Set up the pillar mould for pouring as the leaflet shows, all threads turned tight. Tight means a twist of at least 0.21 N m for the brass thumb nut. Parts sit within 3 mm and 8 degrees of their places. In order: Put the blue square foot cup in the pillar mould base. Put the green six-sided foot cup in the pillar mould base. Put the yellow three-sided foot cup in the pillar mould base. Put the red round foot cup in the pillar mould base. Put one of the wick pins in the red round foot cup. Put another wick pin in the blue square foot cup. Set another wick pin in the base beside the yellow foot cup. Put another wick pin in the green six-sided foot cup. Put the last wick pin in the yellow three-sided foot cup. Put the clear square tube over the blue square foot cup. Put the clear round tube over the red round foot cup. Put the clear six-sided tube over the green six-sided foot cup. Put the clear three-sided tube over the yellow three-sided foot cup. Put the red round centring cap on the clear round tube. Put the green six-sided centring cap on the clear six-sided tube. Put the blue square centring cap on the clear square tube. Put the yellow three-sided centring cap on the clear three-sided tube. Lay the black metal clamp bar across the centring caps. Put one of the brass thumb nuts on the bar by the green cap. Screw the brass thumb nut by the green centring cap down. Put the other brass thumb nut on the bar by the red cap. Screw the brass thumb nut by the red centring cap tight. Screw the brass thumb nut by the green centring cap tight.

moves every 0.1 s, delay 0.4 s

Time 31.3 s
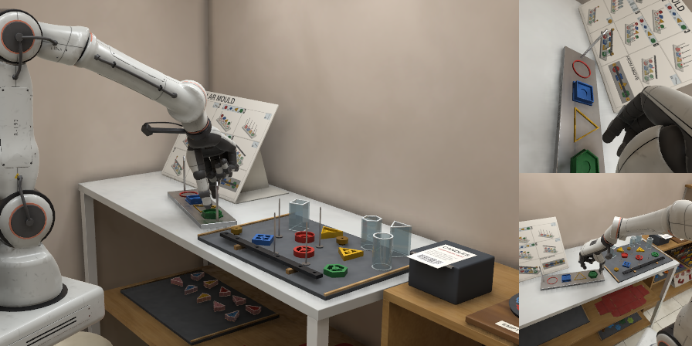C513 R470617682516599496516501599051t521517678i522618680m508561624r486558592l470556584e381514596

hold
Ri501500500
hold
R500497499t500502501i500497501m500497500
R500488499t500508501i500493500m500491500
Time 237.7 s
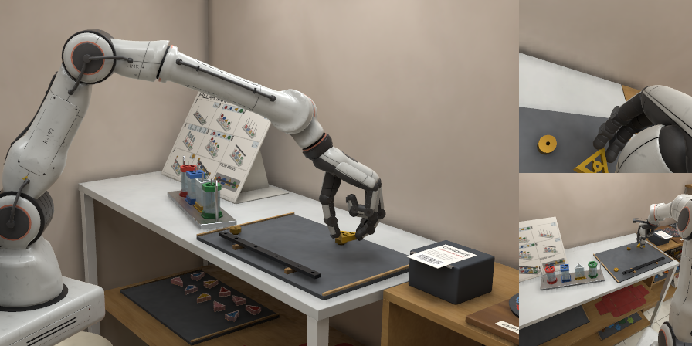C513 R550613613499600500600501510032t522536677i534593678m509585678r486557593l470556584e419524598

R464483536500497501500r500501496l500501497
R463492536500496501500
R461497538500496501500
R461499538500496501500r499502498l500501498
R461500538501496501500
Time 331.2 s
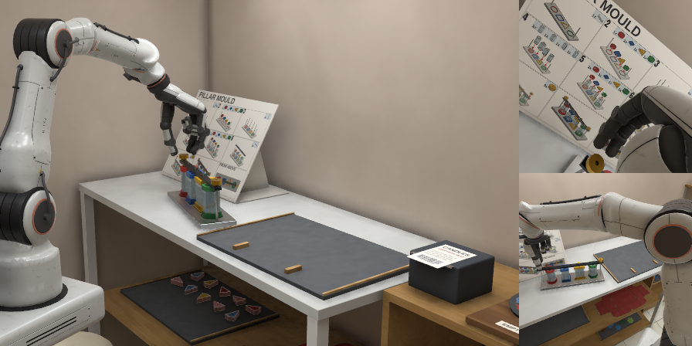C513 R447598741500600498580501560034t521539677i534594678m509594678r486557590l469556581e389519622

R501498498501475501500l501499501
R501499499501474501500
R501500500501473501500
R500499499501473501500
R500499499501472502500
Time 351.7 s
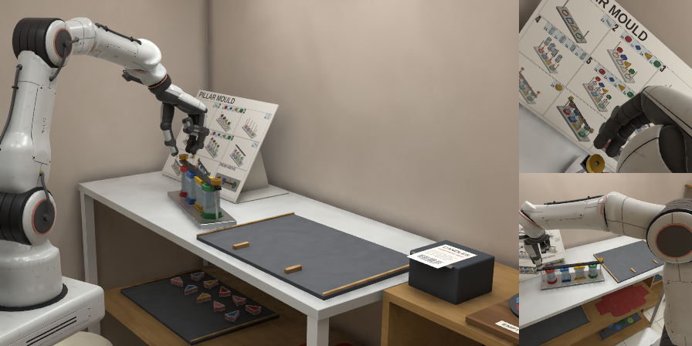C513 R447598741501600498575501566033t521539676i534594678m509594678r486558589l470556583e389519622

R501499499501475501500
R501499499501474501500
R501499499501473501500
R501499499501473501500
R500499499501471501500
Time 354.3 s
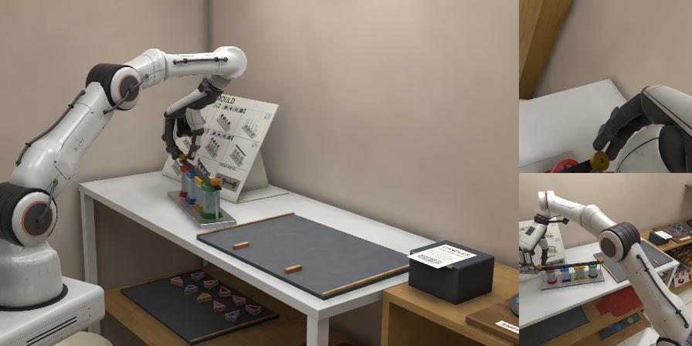C513 R448602741500600500410500544022t522545676i534590678m509588678r486557593l469556585e418545649

R500498498501539499500t501511498i499498499m500495499r500500496
R499498498502538499500i499496499m500496499r500500496l501501496
R499498499502538499500i499495499m500495499r499500496l501501496
R499498499501535499500r499500496
R499498499501530498500t502509498r500501496l500501497
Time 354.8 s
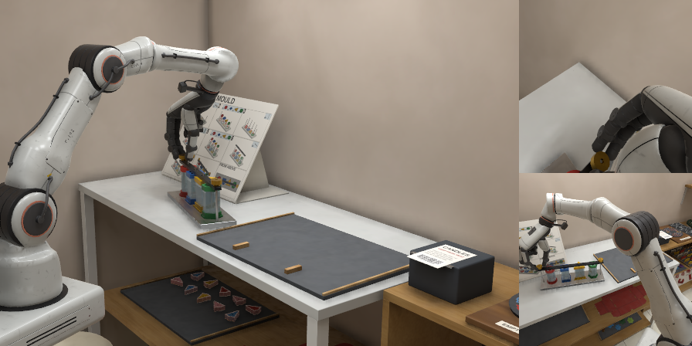C513 R448602741499600499432501573022t521544677i534587678m509588677r486557593l470556585e410532637

R499499499501527498500r500501496l500501497
R499499499501526498500
R499499499500526499500r500501496l500501497
R499499499500524499500
R499499499500524499500r500501497l500501497
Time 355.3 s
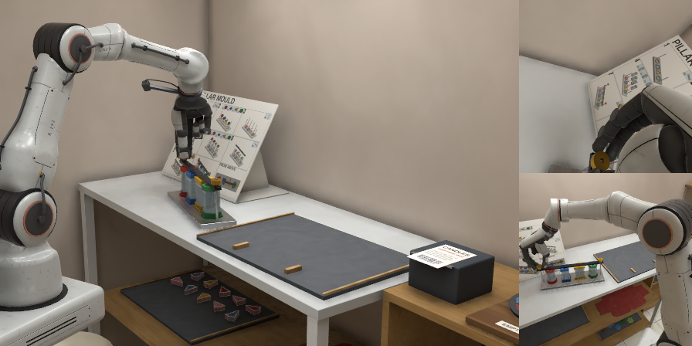C513 R447602741498600499494501600019t521546676i533587678m509587678r486557587l470557578e397521623

R499499499500524499500r499502498l500501498
R499499499500525499500
R499499499499527499500
R499499500499527499500
R500499500499528498500
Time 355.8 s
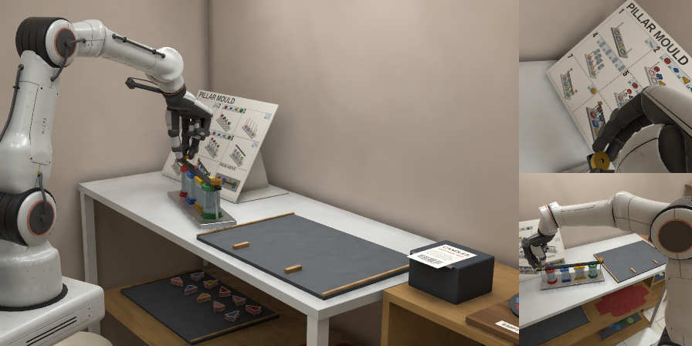C513 R447602741499600500546501589019t521546677i533587678m509587678r486559581l469559573e391519619

R500499500499534499500
R500499500499542499500
R500499500499544499500
R500499500499545499500
R500499500499541500500
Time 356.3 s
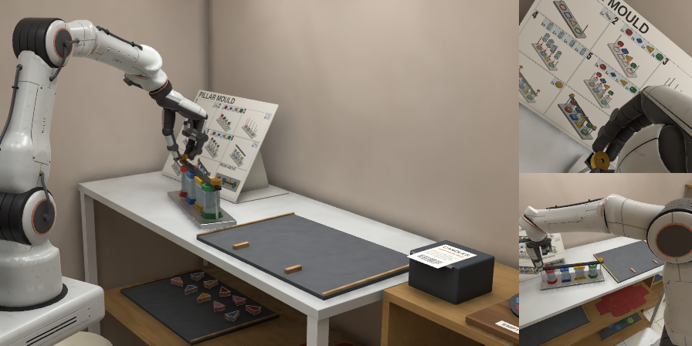C513 R448602741499600500583501555019t521546677i533587678m509587678r486560580l469559572e389519623

R500499500498536500500
R500499500498527500500
R500499499499514500500
R500499499
Rt502508498i500496499m499495498r500501499
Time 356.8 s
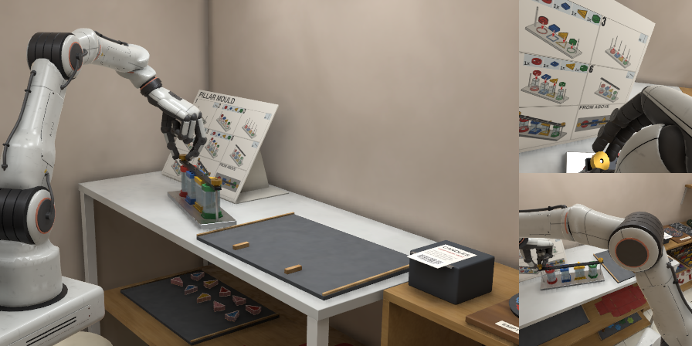C513 R447602741500600502598501479019t521546677i533587678m509587678r486560580l469559572e390529642

Rt502506498i500497499m500496498
R500499499500501500500t501504499i500498500m500498499r500501500
Rt500501500i499500500m500499500r500499500
R500498499t500499500i499501500m500501500
R500496499500498500500t500499500i500501500m500501500
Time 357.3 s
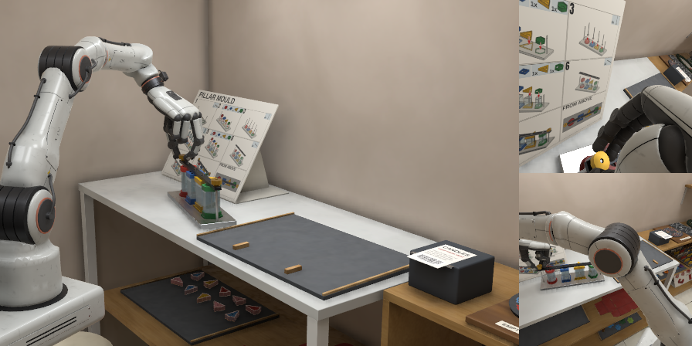C513 R447602741500600500590500455019t521546677i533587678m509587678r486560580l469559572e391535651

R500494498500494500500t500498500i500502500m500502500
R500492498500484500500t500497500i500503500m500502500
R500492498500474500500t500494500i500506500m500506500r500499502l500499502
R501493498501465500500t501495500i500504500r500499505l501496504
R501495498501460500500r500499505l500499506
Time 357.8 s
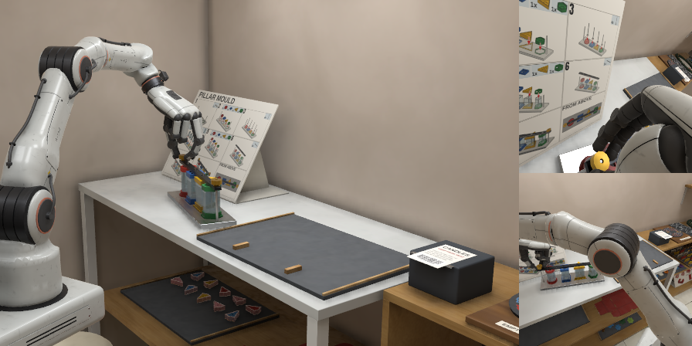C513 R447602741500600500590500456022t521545677i533588678m509588678r486560580l469559572e391535651

R500497498501457500500r500498509l501499504
R500498498501454501500r500499507l500501505
R500498497502459501500r500499506l501498506
R501498497502466500500r500500503
R501498498502471500500r500500503l501499504
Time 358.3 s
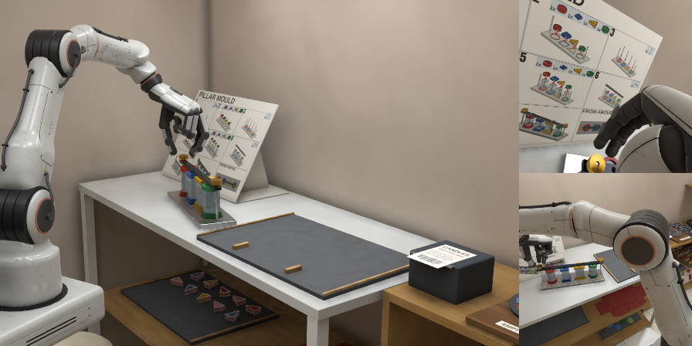C513 R447599741500600499600500506034t521539677i533594678m509594678r486559584l469557576e389525635

R501498499502472501500
R501498498502473501500
R501499498501475500500
R502499498501475500500
R501499499501474501500
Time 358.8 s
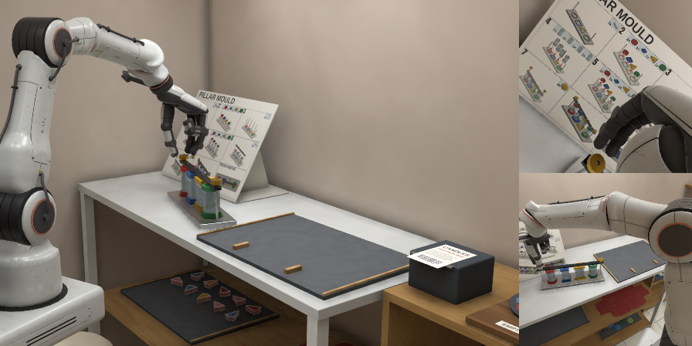C513 R447599741500600498570501571034t521538677i533594678m509595678r486557593l470555584e389519620

R501499499501474501500
R501499499501474501500
R501499499501472502500
R501499499500471502500
R501500499500468501500
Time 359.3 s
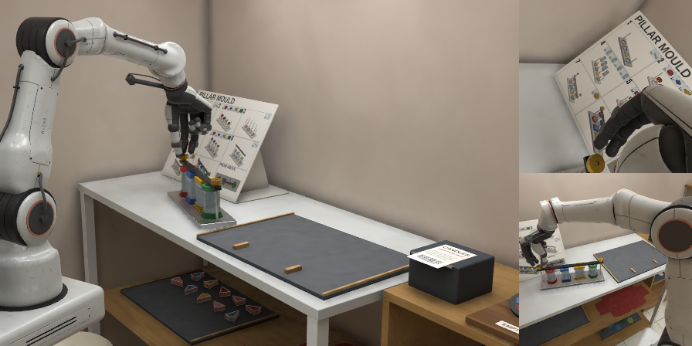C513 R447598741501600499527501596034t521538677i533594678m509595678r486557594l470556585e392519619

R501501499500465501500
R501502499500462502500
R501504499500461502500
R501505499499461501500
R500506499499465501500
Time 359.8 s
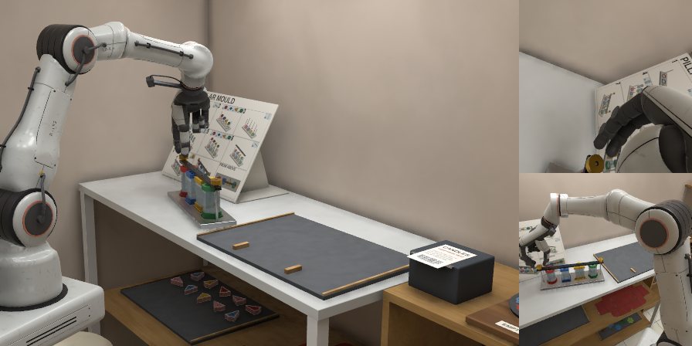C513 R447598741502600500473501596034t521538677i533594678m509595678r486557594l470556585e401523627

R500506499498472502500
R500504499498484502500
R500502500499494501500
hold
hold
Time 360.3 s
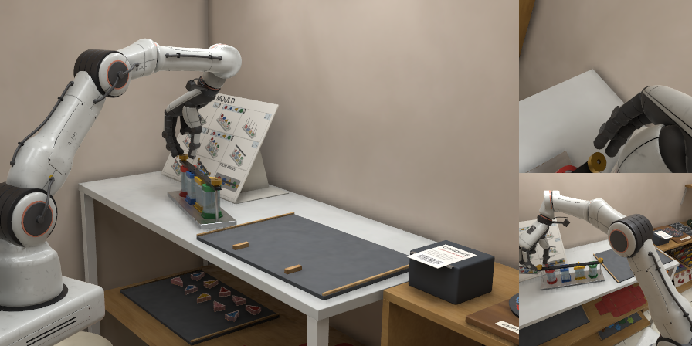C513 R448600741501600502417500556034t521538677i533594678m509595678r486557594l470556585e415538644

hold
hold
R499499498500501500500t500506500i500494500m500493500
Rt500512500i500488500m500488500
R500499499500501500500t500504499i500498499m500498499l500500499
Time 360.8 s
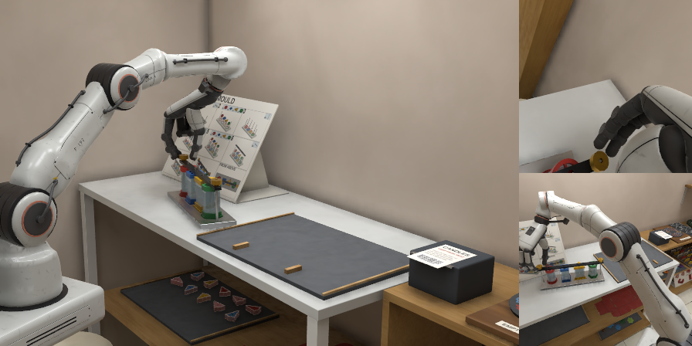C513 R448602741500600501410500543034t521538677i533594678m509595678r486557594l470556585e418545649

R500499500500503500500t501509498i500496499m500496498r500500497l500500497
R500499499500512500500t501514495i499494497m500494496r500500496l501500496
R499498499500522500500r500500496l501501496
R499498499501531500500t501511497m500495498r500500496l501501496
R499498499501537500500t502512496r500500496l501501496
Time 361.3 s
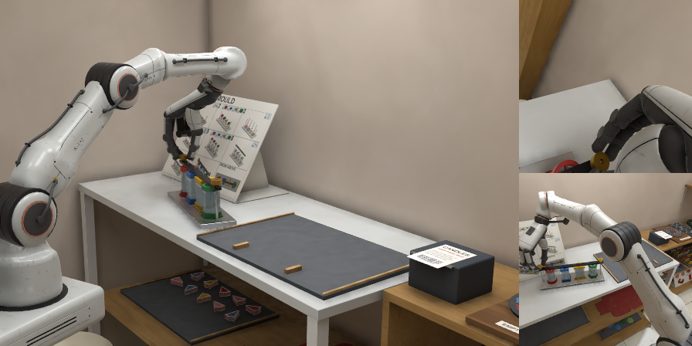C513 R448602741500600500410500544021t521545677i534587679m509587679r486557594l470556585e418544648

R499498498501539499500t502515496i499493498m499494498r500501496
R499498498501539499500r500501496l500501497
R499498499502538499500r499501496l500501497
R499498499502534498500r499501496l500501497
R499498499501530498500
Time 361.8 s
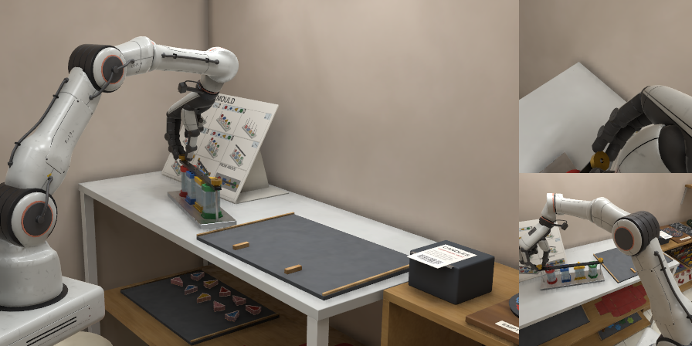C513 R448602741499600499437500578019t521546676i534586677m509586677r486557587l470557578e411532637

R499498499501527499500r500501497l500501498
R499498499500526499500
R499499499500526498500r500502498
R499499499500525498500
R499498499500524499500
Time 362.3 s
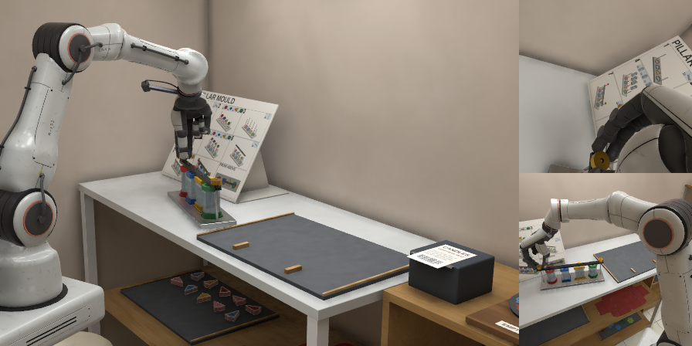C513 R447602741499600499499501600018t521547676i534586677m508586677r486558582l470558574e397521623

R499499500500524499500
R499499500500525499500
R499499500500526499500
R499499500499527499500
R500498500499528499500
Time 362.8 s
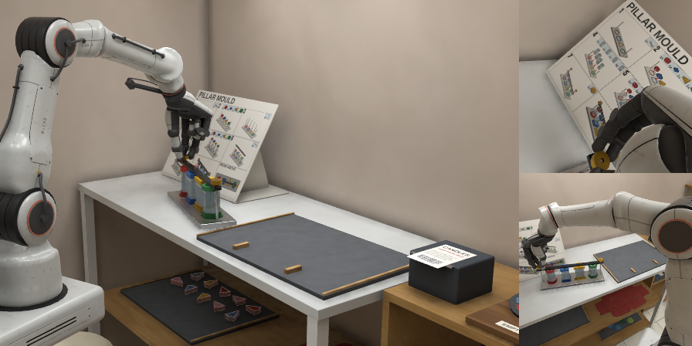C513 R447602741499600499546501589018t521547676i534586677m508586677r486560580l469559573e391519619

R500499500499535499500
R500499500499542499500
R500499500499545499500
R500499500499544499500
R500499500498541499500
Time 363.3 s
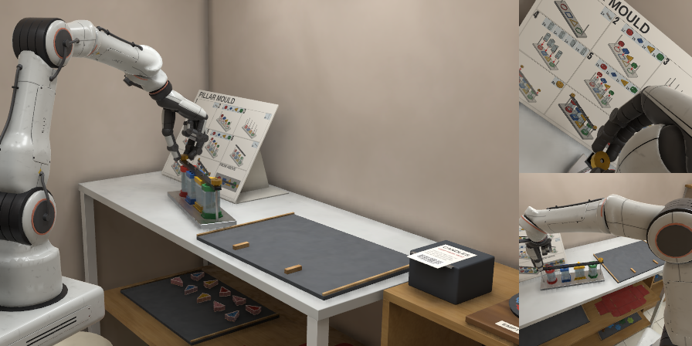C513 R447602741499600500580501560018t521547676i534586677m508587677r486560580l469559573e389519622

R500499500498536500500t504515496i498493498m500493497r499501499
R500499500499527500500
R500499500499515500500
hold
hold
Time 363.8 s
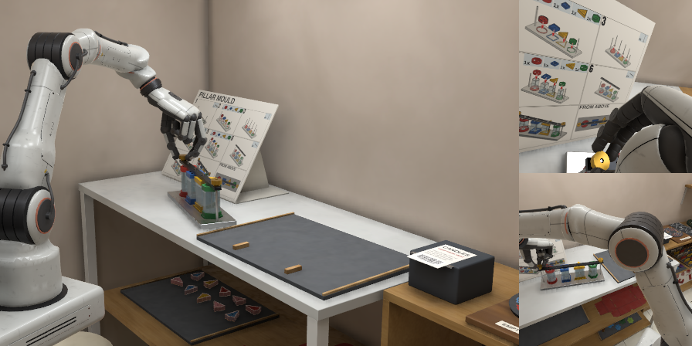C513 R447602741500600501598500479018t521547676i534586677m508586677r486560580l469559573e390529642

hold
R501498499500500500500t502513496i499493498m500494497
Rt501506499i499497499m500497499
R501496499500499500500t500499500i500501500m500501500
R501494499500495500500m500501500
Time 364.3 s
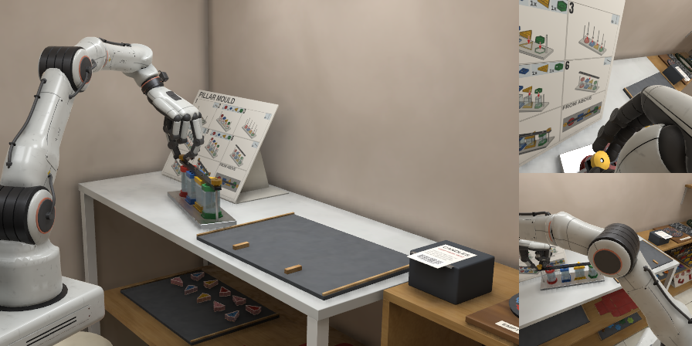C513 R447602741500600500589500455018t522547676i533587678m508586677r485561579l469559573e391535651

R500492498500486500500t500499500i500502500m500502500
R500491498500476500500t500499500i500503500m500502500
R500493498500467500500t500497500i500504500m500504500
R500495498501461500500t500495500i500504500m500504500r500500504l501497504
R500497497501457501500t500495500i500503500m500504500r500498505l501496505
R500498497501455501500r500497510l501498508
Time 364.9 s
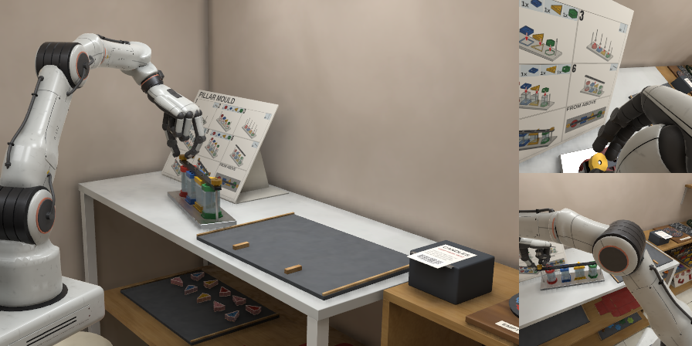C513 R447600741500600500595500469022t521545676i533589678m509588677r485561579l469559573e391533648

R500498498502457500500r500499506l501499505
R500498498502464500500i500501500r500500505
R500499498502470501500r500500503l501500502
R500499498502473501500r500500503l500500503
R501498497502473500500r500500503
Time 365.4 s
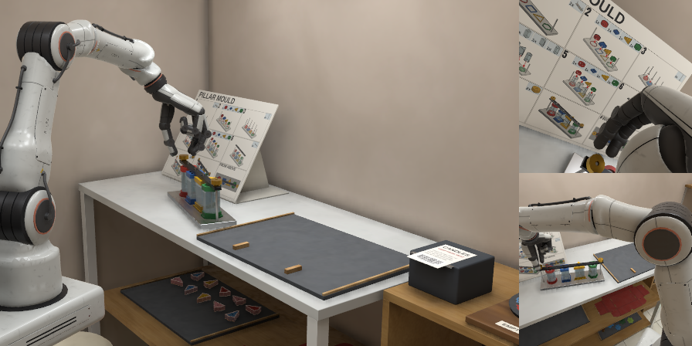C513 R447599741500600498590501544033t521539676i533593678m509594677r486558587l469556579e389521627

R501498498501474500500r500499502l500500502
R501499498501475501500r500499502l501500501
R501500499501475501500l501500501
R501499499501474501500
R501499499501473501500
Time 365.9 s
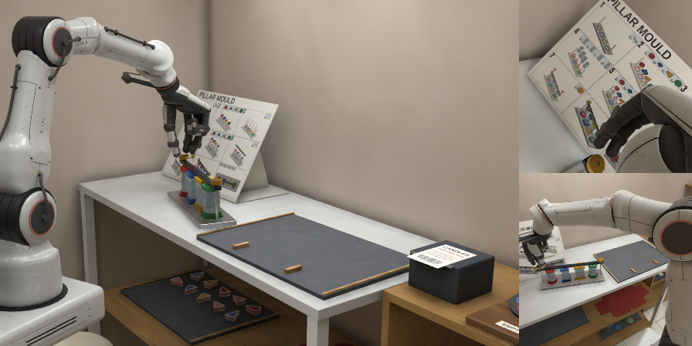C513 R447599741501600499552501586034t521539676i533594678m509594677r486558592l469555584e390518619

R501499499501472501500
R500500499500471502500
R500500499500468502500
R501501499500465501500
R501502499500464501500
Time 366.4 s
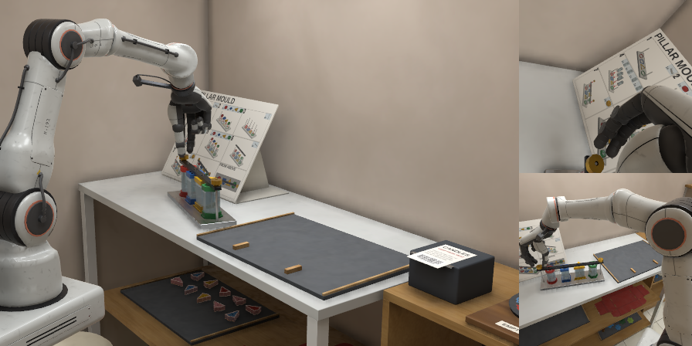C513 R447598741501600500504500600034t521539676i533594678m509594677r486557594l470555585e395520621

R500504499499461502500
R500505499499459502500
R500506500499464502500
R500506499499470502500
R500505499499481501500
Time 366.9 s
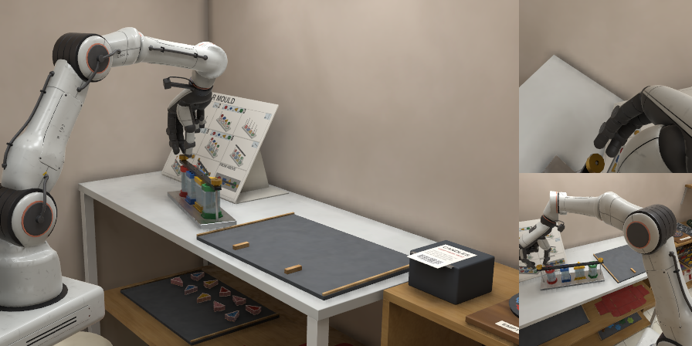C513 R448599741502600500444501583034t521539676i533594678m509594677r486557594l470555585e406527632

hold
hold
R499500499499500501500
hold
hold
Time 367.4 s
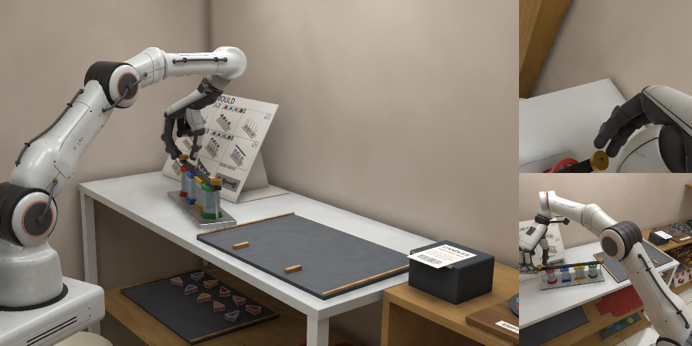C513 R448602741501600501410500544034t521539676i533594678m509594677r486557594l470555585e418544648

Rt500501500i500499500
R499499499500501500500t500506500i500494500m500494500
Rt500511500i500489500m500489500
R500498499500503500500t500510500i500489500m500489500
R500499499500512500500t500502499i500500499m500501499r500500499l500500499
R500499499500522500500t501508497i499500498m500500498r500500496l500501497
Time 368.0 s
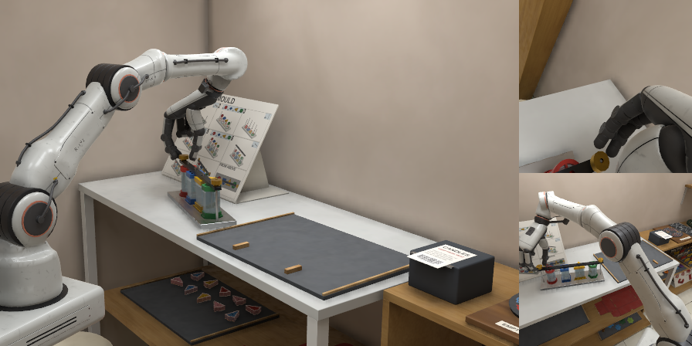C513 R448602741500600500410500543034t521539676i533594678m509594677r486557594l470555585e419545649

R500499498501531499500t502515495i499497498m500497497l501501496
R499499498501537499500m500495498r500500496l501501496
R498498498501539499500t502514496i499493498m500494498r500500496l501501496
R498498499502538499500t503514496i499492498m500493498r500500496
R498498499502537499500r500501496l501501497
